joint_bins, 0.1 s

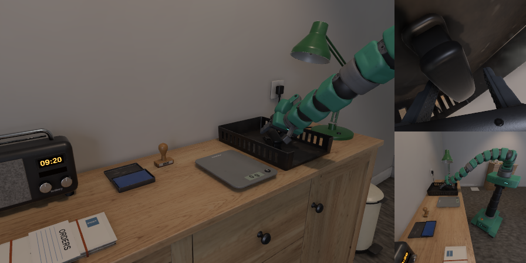R joints -11 25 37 12 -147 3 160, 620 -530 46, 45 -65 -61, 89 25 39, 66. Torso joints 377. Camera 718 493 388, 18 -93 -32, -98 -18 -1

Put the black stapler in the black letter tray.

132 126 127 130 123 130 127 153 128
